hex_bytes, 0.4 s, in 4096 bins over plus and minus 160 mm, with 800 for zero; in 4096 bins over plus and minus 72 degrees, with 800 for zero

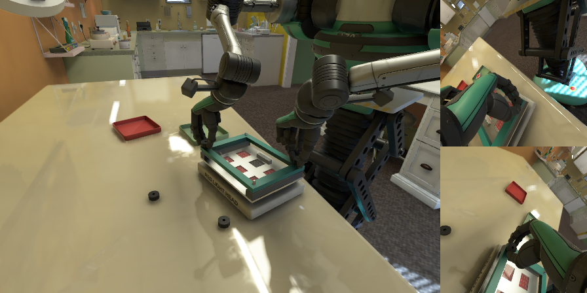R -36 283 554, 0 100 0, -59 0 80, 16, tips 13 30 124, 23 61 124, 6 62 124, -10 42 56, -22 42 51. L 179 282 471, 1 100 -1, 2 -1 -100, 16, tips 14 -31 124, 24 -62 125, 5 -61 124, -10 -42 56, -22 -42 51. Base. Camera 380, 0 47 88, 100 -1 0

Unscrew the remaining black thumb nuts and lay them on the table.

7F87FE7F87FA7F2340FBE8008008008008008008008008008008008008008008008007EB7D28088043DEFD08008008008008008007FF8137F7800800800800800800800800800
